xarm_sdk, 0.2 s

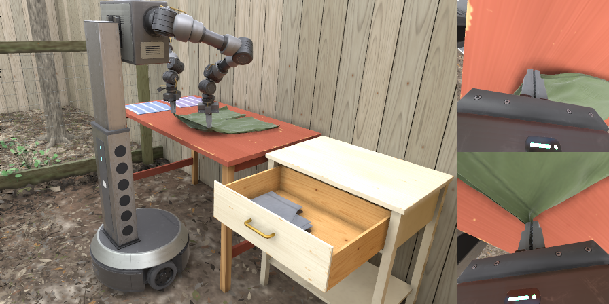R 364 -180 867, 6 0 -100, 77 -64 5, 3. L 360 187 866, 6 0 -100, 96 27 6, 2. Base. Camera -736 -1656 1422, 60 71 -36, 77 -64 3
right.set_servo_cartesian([363.8, -180.0, 866.8, 177.1, -2.2, 50.5])
right.set_gripper_position(21)
left.set_servo_cartesian([360.5, 186.9, 866.0, 176.5, 0.8, 105.8])
left.set_gripper_position(14)
base.move(0.0, 0.0, 0.0)

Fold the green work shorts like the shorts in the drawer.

right.set_servo_cartesian([310.6, -180.1, 845.7, 178.2, -0.8, 50.5])
left.set_servo_cartesian([307.2, 188.0, 845.9, 178.2, 0.0, 105.8])
left.set_gripper_position(0)
